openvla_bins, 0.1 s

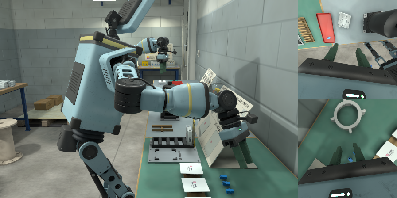R 314 205 754, 33 94 -11, -69 17 -70, 36. L 104 -199 1676, 3 97 25, -38 24 -89, 56. Base. Camera 506, -1 -97 -24

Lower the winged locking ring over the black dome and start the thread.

130 141 119 127 129 127 83 128 128 128 128 128 128 130 128 128 128
